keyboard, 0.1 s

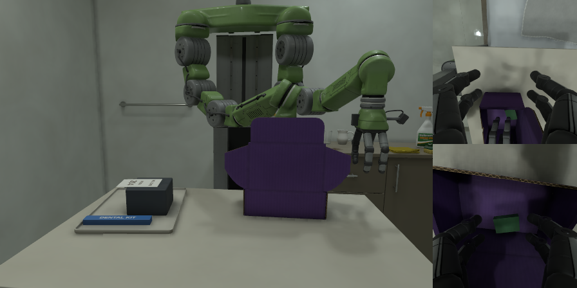R 192 268 862, 0 99 -11, 100 0 2, 72, tips 18 -44 147, 18 44 147, -18 44 147, -18 -44 147. L 410 199 837, 0 100 0, -14 0 -99, 80, tips 18 48 147, 18 -48 147, -18 -48 147, -18 48 147. Base. Camera 341, 0 17 99, 100 0 0

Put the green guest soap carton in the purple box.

R> d1 f3 q1
